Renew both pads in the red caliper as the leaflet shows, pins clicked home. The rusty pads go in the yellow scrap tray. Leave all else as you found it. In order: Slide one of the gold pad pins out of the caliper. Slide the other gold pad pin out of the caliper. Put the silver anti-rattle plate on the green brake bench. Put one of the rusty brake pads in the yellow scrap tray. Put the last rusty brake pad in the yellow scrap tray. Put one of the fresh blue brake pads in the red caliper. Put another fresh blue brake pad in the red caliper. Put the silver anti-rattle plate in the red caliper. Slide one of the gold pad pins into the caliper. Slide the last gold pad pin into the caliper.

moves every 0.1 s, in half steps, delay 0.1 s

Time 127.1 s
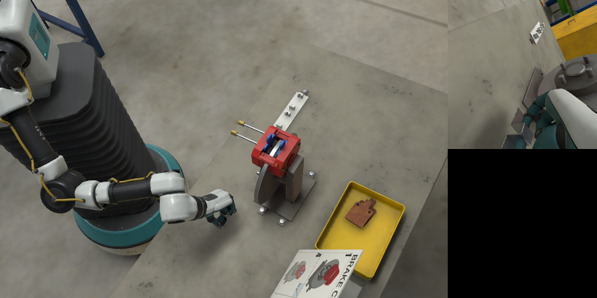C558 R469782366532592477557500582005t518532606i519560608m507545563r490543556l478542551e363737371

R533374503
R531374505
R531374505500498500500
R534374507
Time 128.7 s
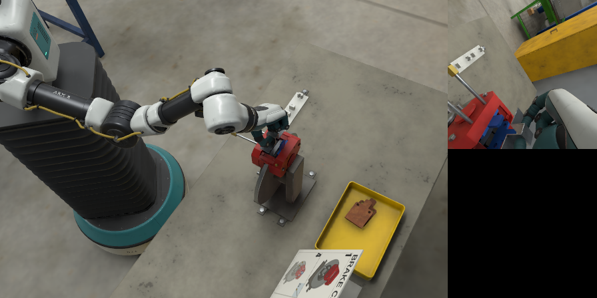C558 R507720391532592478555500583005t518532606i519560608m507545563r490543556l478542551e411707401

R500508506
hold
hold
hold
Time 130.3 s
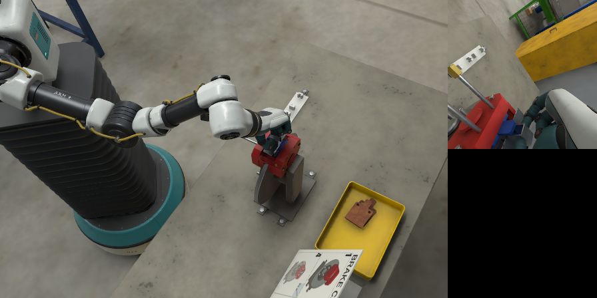C558 R508728393530594482557498582005t517532607i519560608m507545563r490543556l478542551e411709402

hold
R497500503501500501500
hold
hold
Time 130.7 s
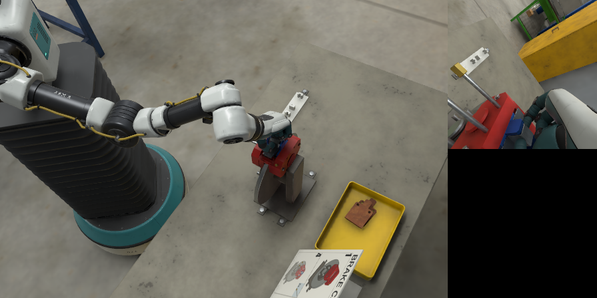C558 R508731393527595484557498582005t517532607i519560608m507545563r490543556l478542551e411708402

hold
R499498501
R499502501
R499506501
R499506501
R500502503
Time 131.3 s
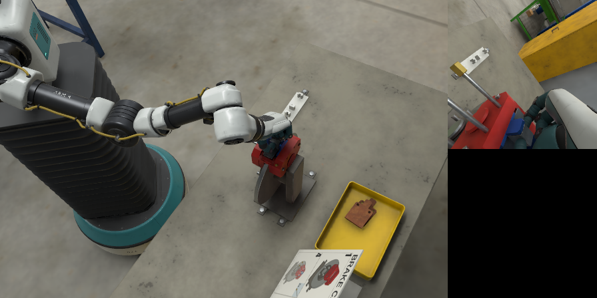C558 R508732393527595484557498582005t517532607i519560608m507545563r490543556l478542551e411708402

R500498503
R501496501
hold
R499498501497500494500
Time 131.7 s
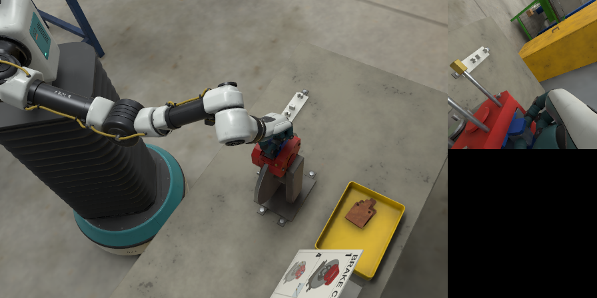C558 R509733393527595484557498582005t517532607i519560608m507545563r490543556l478542551e412707402

R496500502494500492500
R494502503493500490500
R494500503493500490500t501504498i501493496
R494500503t500501500i500498499
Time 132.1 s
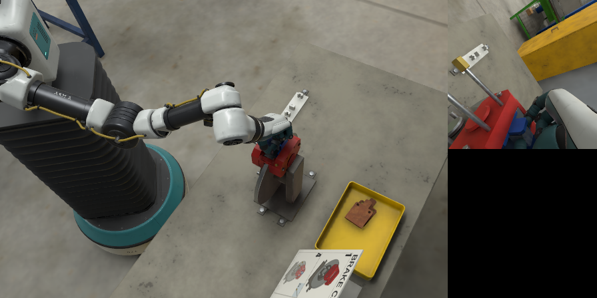C558 R509733393531593481557498582005t517532607i519560608m507545563r490543556l478542551e410711402

Rt500499500i500501500
Rt500496501i500503500
Rt500494501i500505500
Rt500492500i499509499m500499505r500498504l501498502
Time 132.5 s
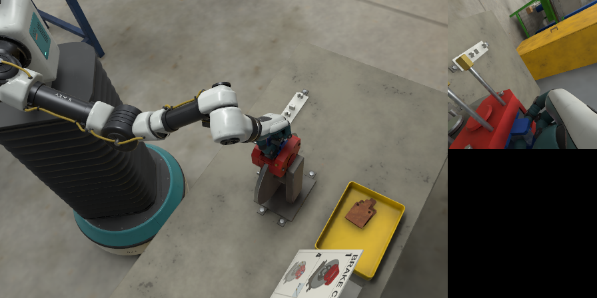C558 R509733393533592480557498582008t517530607i518561609m507545563r490543556l478542551e409713402

Rt500497499i499506499m500498507r500499503l501498505
Rm500498507r500498506l501498505
Rm500500506r500499504l500499502
Rl500500502
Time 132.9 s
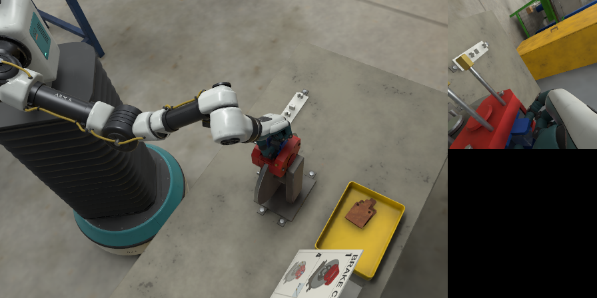C558 R509733393533592480557498582016t517524607i518569608m507543569r490541560l479539555e409713402

Rm500501503r500500502l500500502
Rr500500502
Rr500500502l500500502
Rr500500502
R499490501r500500502
R497480503l501500501
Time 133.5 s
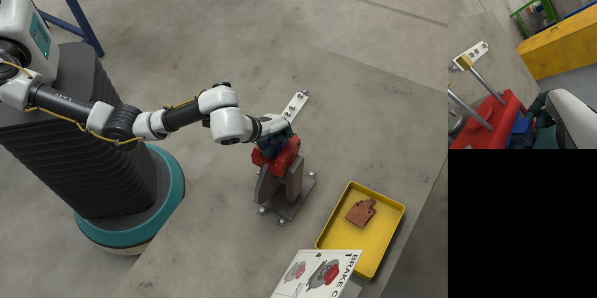C558 R509733393533592480557498582016t517525607i517569607m507544574r490540565l478539559e409713402

R494464503501500499500t500505499i500495500
R492446503504500496500
R482440505508500491500t500504500i500495500
R463450507512498487500i501495500
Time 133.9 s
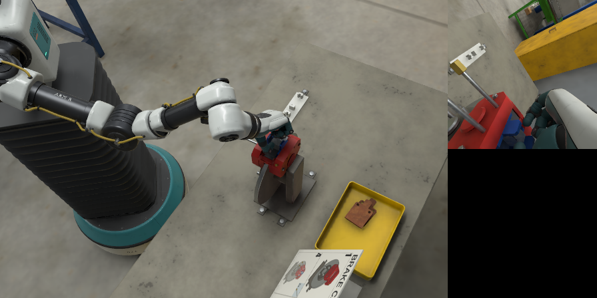C558 R508728393534592481557496582011t517528606i517565608m507544574r490540566l479539560e410712402

R440472515515498484500t500501500i501495500
R420492521516498482500t500502500i500495500
R402508529516498482500t500503500i500495500
R392520534514500483500t500504500i500495500
